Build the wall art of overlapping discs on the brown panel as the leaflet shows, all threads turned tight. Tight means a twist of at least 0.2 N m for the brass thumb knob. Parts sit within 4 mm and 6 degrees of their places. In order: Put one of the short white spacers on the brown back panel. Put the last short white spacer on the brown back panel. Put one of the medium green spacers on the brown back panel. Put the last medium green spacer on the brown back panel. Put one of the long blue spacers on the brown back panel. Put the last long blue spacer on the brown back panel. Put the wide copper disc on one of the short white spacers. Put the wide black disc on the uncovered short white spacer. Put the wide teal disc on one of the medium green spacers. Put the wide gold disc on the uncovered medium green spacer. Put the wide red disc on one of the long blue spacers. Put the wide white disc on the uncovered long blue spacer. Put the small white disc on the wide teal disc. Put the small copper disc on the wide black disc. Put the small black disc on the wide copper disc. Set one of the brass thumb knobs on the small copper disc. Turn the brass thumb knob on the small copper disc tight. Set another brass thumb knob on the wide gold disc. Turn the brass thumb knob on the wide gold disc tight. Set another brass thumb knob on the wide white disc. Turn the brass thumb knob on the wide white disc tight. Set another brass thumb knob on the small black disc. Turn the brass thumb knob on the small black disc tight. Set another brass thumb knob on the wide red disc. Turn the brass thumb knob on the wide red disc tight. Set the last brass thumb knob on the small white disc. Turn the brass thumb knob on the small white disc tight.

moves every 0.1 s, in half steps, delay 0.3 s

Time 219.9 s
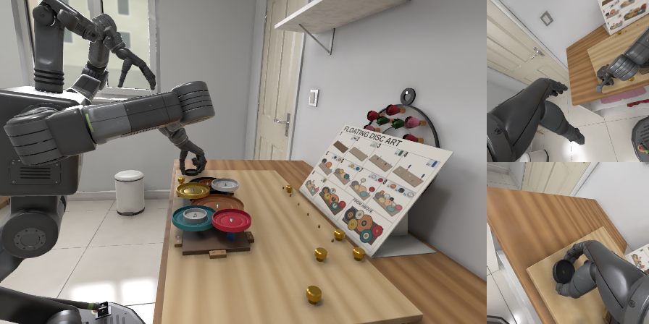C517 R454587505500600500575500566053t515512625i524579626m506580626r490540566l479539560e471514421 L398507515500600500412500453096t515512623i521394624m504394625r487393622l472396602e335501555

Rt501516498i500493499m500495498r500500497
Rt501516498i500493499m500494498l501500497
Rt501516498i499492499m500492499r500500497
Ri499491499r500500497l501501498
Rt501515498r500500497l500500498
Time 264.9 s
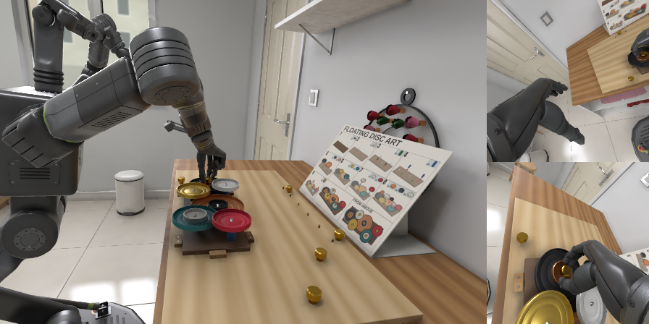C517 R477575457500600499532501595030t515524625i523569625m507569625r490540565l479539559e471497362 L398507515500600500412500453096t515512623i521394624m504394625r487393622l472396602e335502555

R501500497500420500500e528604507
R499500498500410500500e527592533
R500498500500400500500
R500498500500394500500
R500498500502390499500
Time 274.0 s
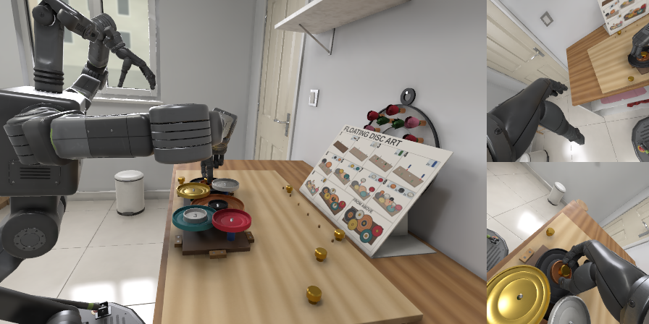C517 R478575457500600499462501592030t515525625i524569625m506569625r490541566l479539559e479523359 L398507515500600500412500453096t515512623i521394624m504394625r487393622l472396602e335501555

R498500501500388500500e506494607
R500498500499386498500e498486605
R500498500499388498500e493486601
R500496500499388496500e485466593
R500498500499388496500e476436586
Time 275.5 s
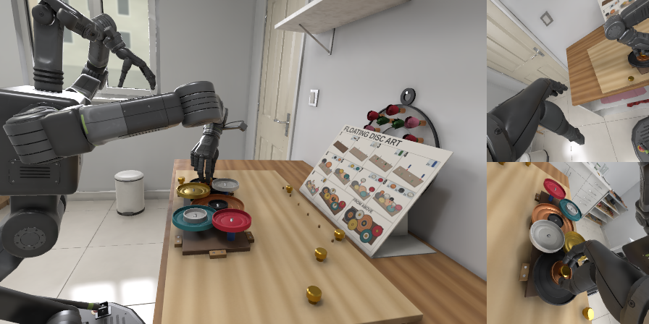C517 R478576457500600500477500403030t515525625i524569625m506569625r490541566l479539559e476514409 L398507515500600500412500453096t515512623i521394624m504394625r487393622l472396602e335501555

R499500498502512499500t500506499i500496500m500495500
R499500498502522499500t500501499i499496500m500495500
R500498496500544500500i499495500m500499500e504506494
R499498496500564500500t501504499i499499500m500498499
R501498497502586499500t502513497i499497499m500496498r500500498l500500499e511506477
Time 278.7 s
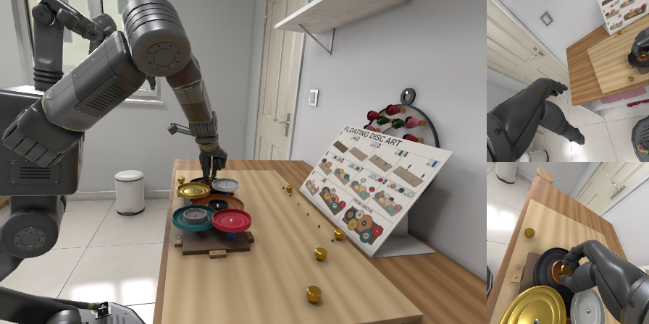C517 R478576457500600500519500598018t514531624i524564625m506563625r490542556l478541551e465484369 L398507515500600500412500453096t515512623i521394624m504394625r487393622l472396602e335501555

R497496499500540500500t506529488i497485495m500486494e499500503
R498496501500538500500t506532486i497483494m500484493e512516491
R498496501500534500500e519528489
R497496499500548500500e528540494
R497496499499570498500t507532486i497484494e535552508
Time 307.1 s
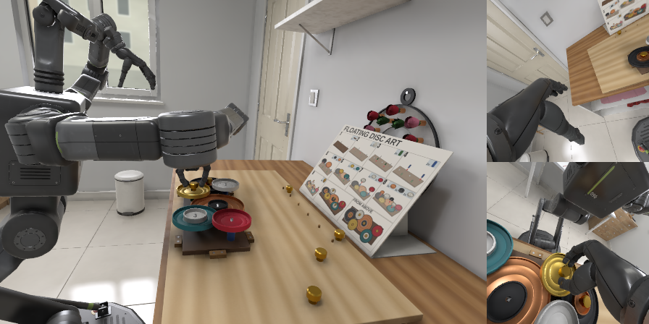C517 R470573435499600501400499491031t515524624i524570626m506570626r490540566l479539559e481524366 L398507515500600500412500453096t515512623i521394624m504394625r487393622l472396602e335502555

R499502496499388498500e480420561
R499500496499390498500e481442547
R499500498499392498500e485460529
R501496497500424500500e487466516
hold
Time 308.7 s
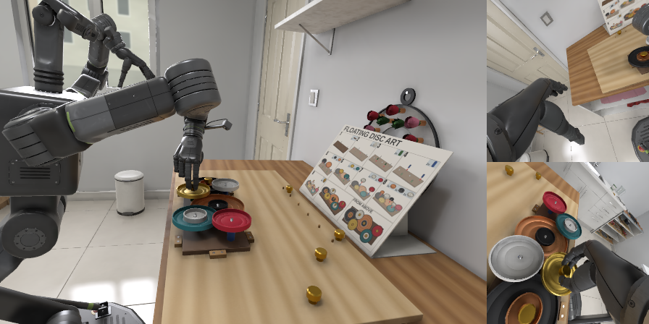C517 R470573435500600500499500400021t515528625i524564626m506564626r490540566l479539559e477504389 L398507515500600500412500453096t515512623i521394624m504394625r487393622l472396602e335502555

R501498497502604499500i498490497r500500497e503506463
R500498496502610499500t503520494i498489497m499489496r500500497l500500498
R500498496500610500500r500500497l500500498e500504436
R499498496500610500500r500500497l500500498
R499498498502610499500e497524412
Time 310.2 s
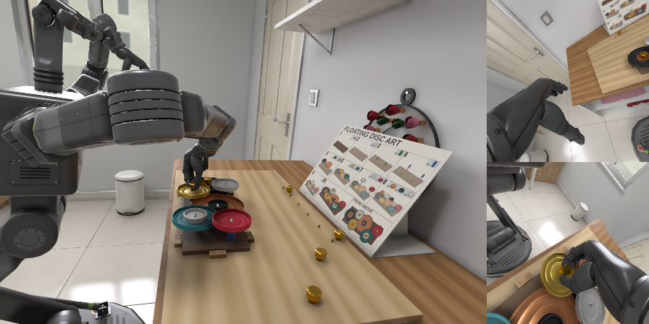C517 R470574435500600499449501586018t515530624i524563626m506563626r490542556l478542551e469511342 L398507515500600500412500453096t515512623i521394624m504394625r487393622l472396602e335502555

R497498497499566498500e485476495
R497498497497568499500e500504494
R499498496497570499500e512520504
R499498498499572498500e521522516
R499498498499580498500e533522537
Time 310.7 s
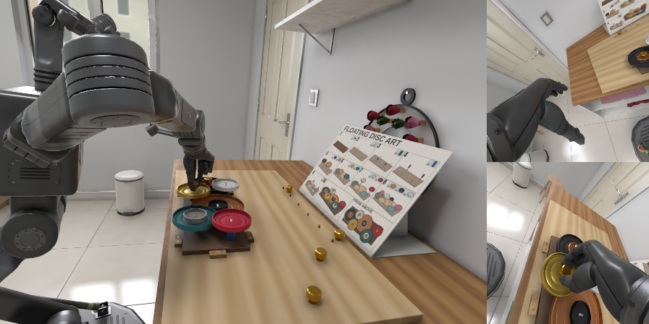C517 R470574435499600500516500599018t515530624i524563626m506563626r490543556l478542551e461504336 L398507515500600500412500453096t515512623i521394624m504394625r487393622l472396602e335502555

R499498498497592499500e545508564
R499498498497602499500
R497498499497606497500e542454623
R497498499497610497500
R500498500497610499500e515448637
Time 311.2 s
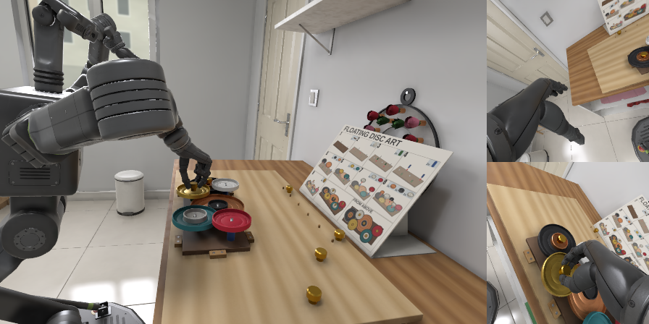C517 R470574435498600500576501565018t516530624i524563626m506563626r490543556l478542551e468509342 L398507514500600500412500453096t515512623i521394624m504394625r487393622l472396602e335501555

R499498498499610498500e503454623
R499496498499610498500
R499498498498610501500e493478590
R499498498498608501500e478460579
R499496498500590500500e475462558
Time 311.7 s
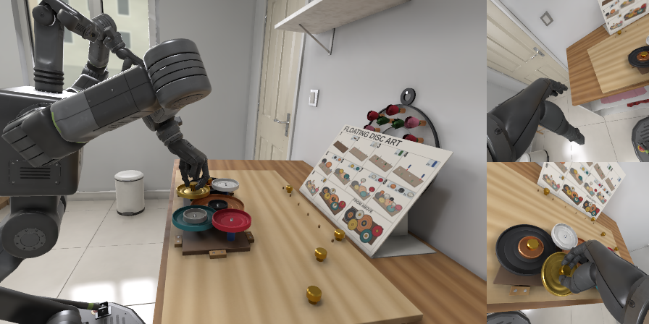C517 R470574435499600501597501476018t516530624i524563626m506562626r490543556l478542551e474498373 L398507515500600500412500453096t515512623i521394624m504394625r487393622l472396602e335501555

R499496498500550500500
hold
hold
hold
R499496498500494500500t501516496i498490497m500493497
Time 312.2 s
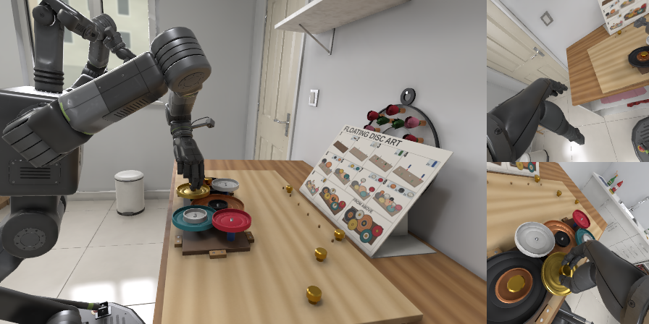C517 R469574435500600500550500413018t516530624i524563626m506562626r490543556l478542551e471491390 L398508515500600500412500453096t515512623i521394624m504394625r487393622l472396602e335502555

R499496498500484500500t500506499i499496499m500497499
R499494498502464499500t500499500i500501500m500501500
R499494498502442499500t500499500i500501500m500501500
R499494498500416500500t500498500i500502500m500502500e497490452
R499496498500400500500t500498500i500502500m500502500
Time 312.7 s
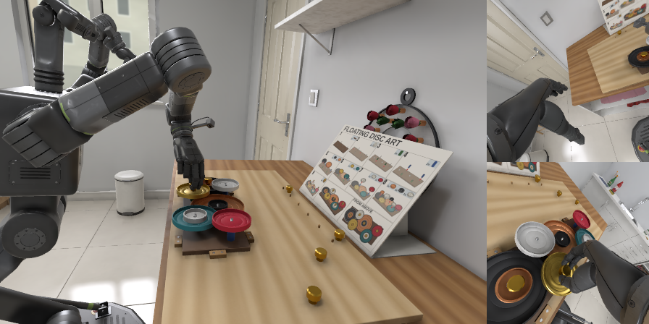C517 R470574435500600499554500416019t516529624i524563626m506562626r490543556l478542551e471491390 L398507515500600500412500453096t515512623i521394624m504394625r487393622l472396602e335502555

R499498496500392500500t500495499i500505499m500506499r500499501l500500501e497504412
R499498496502390499500t499497500r500498504l500499504
R499498496500388500500l501497504e492532375
R500498496500390500500m501500500r500499506l500499504
R501498497500392500500t500501500i499500500l500500502e478556367
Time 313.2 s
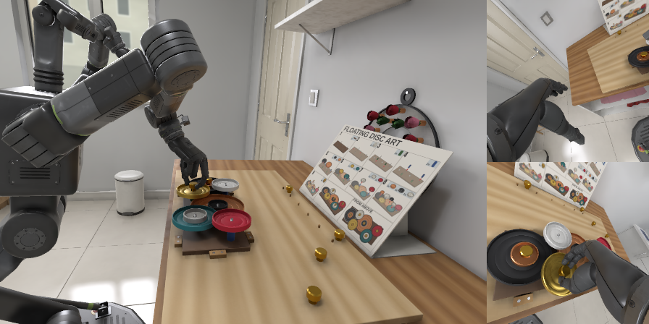C517 R469573435500600500596500474026t516526624i524567626m506566626r490543556l478542551e470490376 L398507515500600500412500453096t515512623i521394624m504394625r487393622l472396602e335502555

R501498497503398501500r500500504l501500502
R499498498503408501500l501500502
R501500497503416501500r500500502e473540433
R502500499501420502500r500500502l500500502
R503498501500424500500e495542470
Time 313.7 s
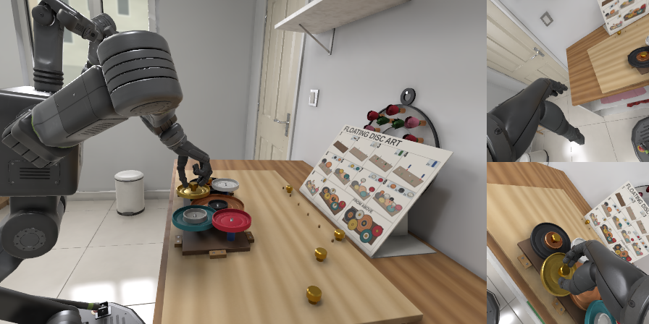C517 R469572435500600499577501564030t515524624i524570625m507569625r490541563l478540556e466502345 L398507514501600500412500453096t515512623i521394624m504394625r487393622l472396602e335501555

R503498501502424499500r500499501e507558485
R502500499501424502500l501500501e516560496
R502498499501418502500e525560510
R500500500500412500500
R500500500502404499500
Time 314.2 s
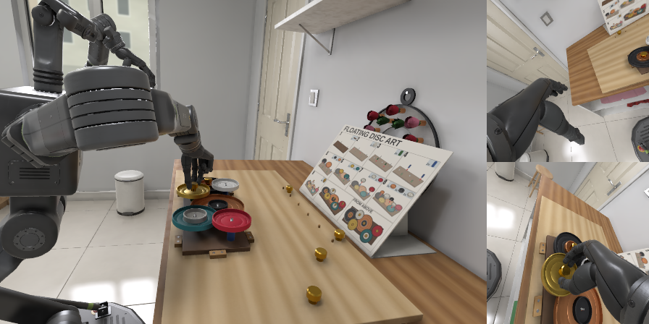C517 R469573435500600499517501599030t515524624i523570625m507569625r490541566l478539559e464513334 L397507515500600500412500453096t515512623i521394624m504394625r487393622l472396602e335502555

R500500500500394500500
R501498502500390500500
R501498502500390500500
R498498501500388500500e539504594
R498500501500388500500
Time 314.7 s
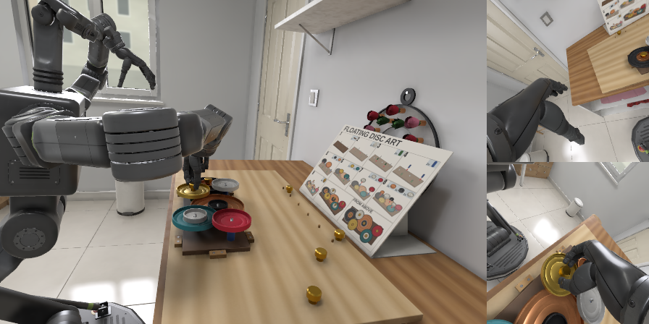C517 R470573434500600500440500580030t515524624i523570625m507569625r490540566l479539559e471522342 L398507514500600500412500453096t515512623i521394624m504394625r487393622l472396602e335501555

R498498501499388498500e525482602
R500498500499388498500
R500498500499390498500e510482586
R500500500499388498500e501458583
R499500498499390496500e489424573
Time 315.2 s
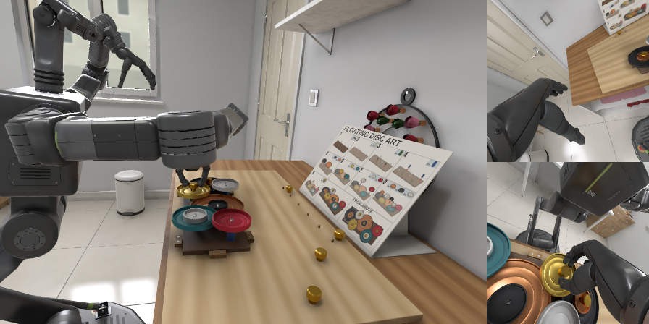C517 R470573435499600501400499495030t515524624i523570625m507569625r490540566l479539559e480523365 L398507515500600500412500453096t515512623i521394624m504394625r487393622l472396602e335502555

R499500498499388496500e479416565
R499502496499388498500e480436550
R499500496499390498500e485460533
R499498496500418500500
R499498498500460500500
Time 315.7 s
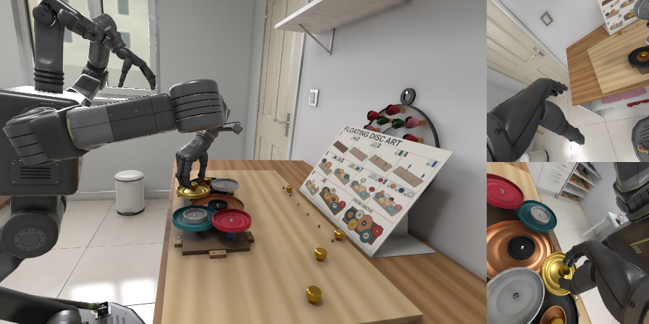C517 R470573435500600501449500414030t515524624i523570625m507569625r490540566l479539559e480511384 L398507515500600500412500453096t515512623i521394624m504394625r487393622l472396602e335501555

hold
hold
hold
Rt500503500i500498500m500497500
R501500497500504500500t500505500i500497500m500495500
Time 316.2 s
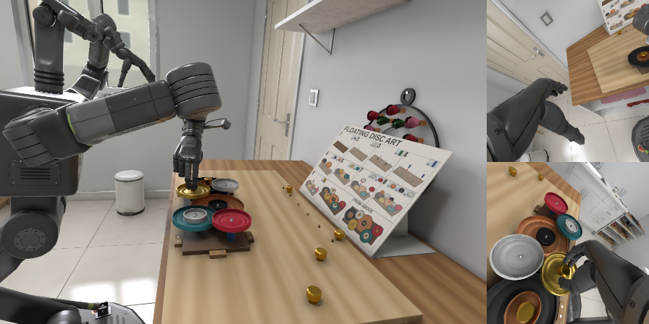C517 R469573435500600500504500400030t515524624i523570625m507569625r490540566l479539559e478506388 L398507515500600500412500453096t515512623i521394624m504394625r487393622l472396602e335502555

R501500497500512500500i500496500m500495500
R501500497500522500500t500504500i500497500m500495500
R499498498500542500500t500499500i500497501m500497500e499498498
R499498498500564500500t500499500i500496501m500500499
R501498497502586499500i500495500e502504478
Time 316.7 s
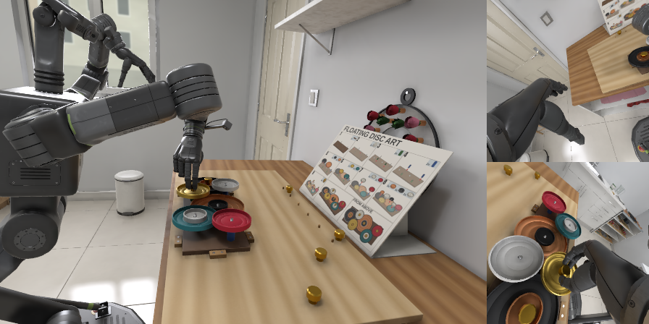C517 R470573435500600500498500400023t515528625i523566625m507565626r490540566l479539559e478506389 L398507515500600500412500453096t515512623i521394624m504394625r487393622l472396602e335502555

R501500497502600499500t501508498i500497498m499495498
R501500497500608500500t501516496i499495498m499491498r500500497l500500497e504510454
R499500498501610502500t501516495i499494497m499490497e501506446
R499498498500608500500t501514496i499494498m500492497r500500497
R499498498502610499500t501514496m500491497r500500497l501501498
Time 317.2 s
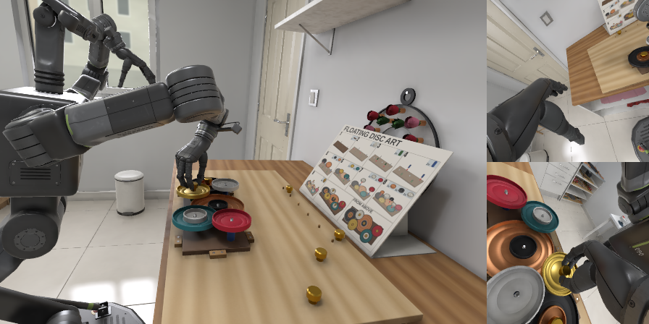C517 R470573435501600500435501424020t515529624i524564625m506564625r490540566l479539559e479507384 L398507515500600500412500453096t515512623i521394624m504394625r487393622l472396602e335502555

R499498498502610499500l501501498
R499498496502608499500r500500497l501501498
R499498498500608500500t501515496i498493498r500500497l500500498
R499498498500610500500t501517495i498492498m500490496l500500498e469522399
R499498498500610500500t502519494m500489495r500501497l500500498
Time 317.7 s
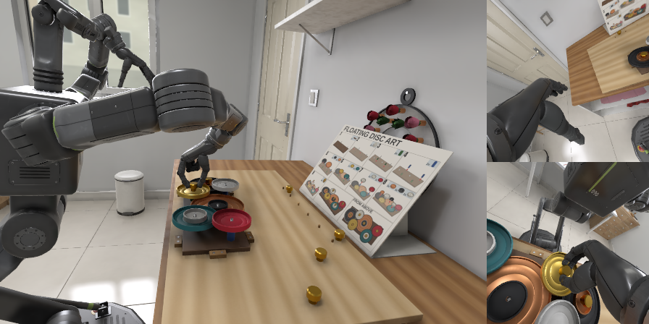C517 R470573435501600500401501511019t515530624i524563625m506564625r490540561l479540555e478510366 L398507515500600500412500453096t515512623i521394624m504394625r487393622l472396602e335501555

R499498498502608499500l500501498e457500418
R499498498502600499500
R499498498502592499500t501518494r500501499e460478449
R499498498500584500500
R499498498500576500500
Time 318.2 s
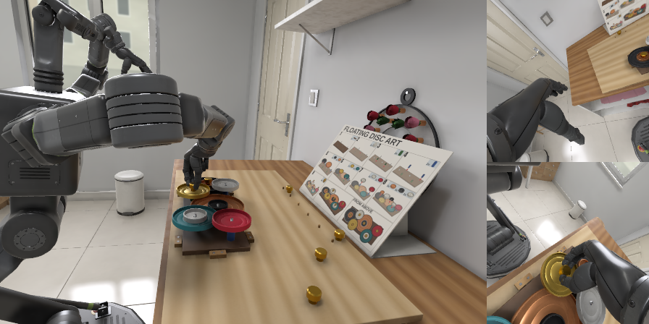C517 R470573435500600500452501588018t515530624i524563625m507563625r490541557l478541552e470513343 L398507514500600500412500453096t515512623i521394624m504394625r487393622l472396602e335502555

R497498499500570500500m499488495r499501499e485478493
R497498499498570501500e497496499
R499498498498572501500e510516505
R499498498499574498500e521524516
R499498498499582498500e533524532
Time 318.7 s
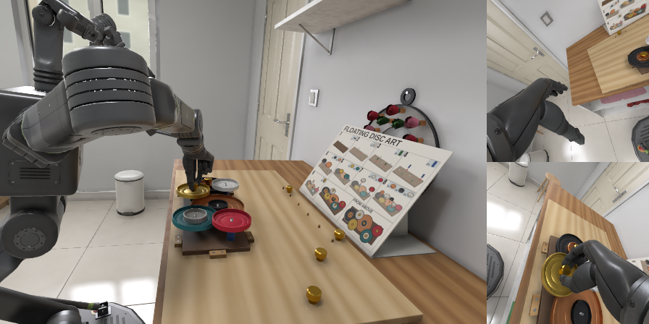C517 R469573435500600500519500598018t514530624i523563625m506564625r490542556l478542551e462507335 L398507515500600500412500453096t515512623i521394624m504394625r487393622l472396602e335502555

R499498498498594501500e545510564
R500498500498604501500
R500498500497606499500
R500498500497610499500e533446635
R499498498500610500500e515446633
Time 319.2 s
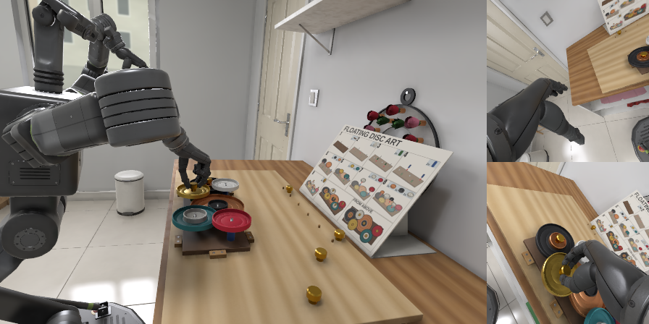C517 R469573435499600500580501560018t515531624i524564625m506564625r490542556l478542551e468511341 L398507515500600500412500453096t515512623i521394624m504394625r487393622l472396602e335502555

R499498498500610500500
R499498498498610501500e499468607
R499498498498610501500e482452596
R499498498498610501500e473448583
R499496498500594500500e472456562
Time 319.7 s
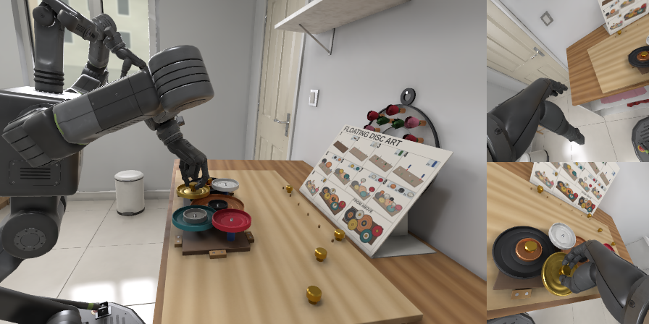C517 R469574435500600501595500468018t515530624i524564625m506563625r490542556l478542551e475501372 L398507515500600500412500453096t515512623i521394624m504394625r487393622l472396602e335502555

R499496498500554500500
hold
hold
hold
R497496497500494500500t500515496i499493498m500490496r500501500
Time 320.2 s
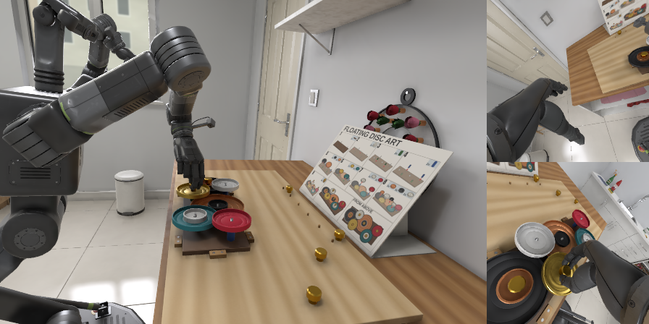C517 R470574435500600500550500413018t515530624i524563625m506563625r490542556l478542551e470491390 L398507515500600500412500453096t515512623i521394624m504394625r487393622l472396602e335502555

R497496497500484500500t500506498i500497499m500496498
R499494496502464499500t500499500i500501500m500501500r500499500
R499492498502442499500r500499500e494488472
R499494498500418500500t499499500i499502500m500502500e494486455
R499496496500400500500t499498500i500502500m500502500
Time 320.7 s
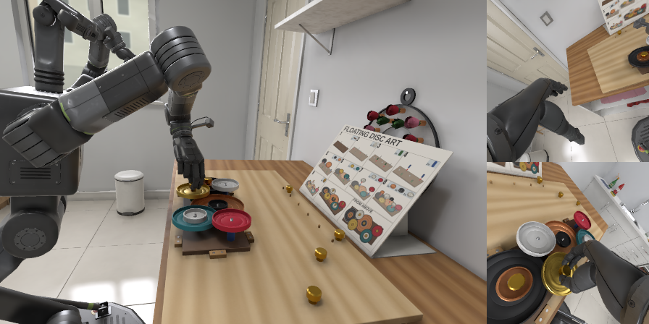C517 R469573435500600500556500417019t516530624i524564625m506564625r490543556l478542551e470491390 L398507515500600500412500453096t515512623i521394624m504394625r487393622l472396602e335502555

R499498496500390500500t499497500i500503500m500503500
R499498496500390500500t500497500e501520389
R500498496500390500500i500502500m500502500r500500502l500499501
R501498497501390502500r500499504e486546364
R501500497501392502500l501498505
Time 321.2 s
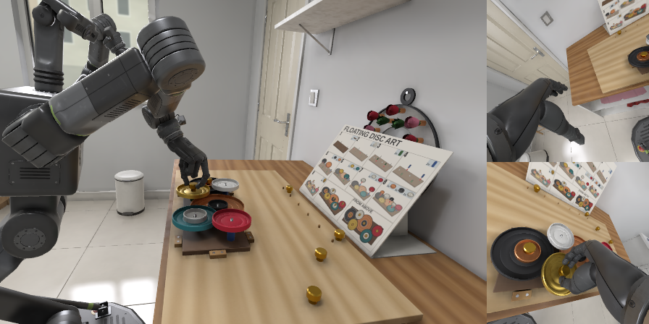C517 R469573435500600500599500483026t515526624i524568626m506568626r490541556l478542551e470490376 L397507515500600500412500453096t515512623i521394624m504394625r487393622l472396602e335502555

R499498498502398499500r500499506l501499504e472558385
R501498497502406499500
R502498499503416501500r500500504l500500502
R502500499501420502500r500500502l500500502
R502500499501422502500r500500502e493538470
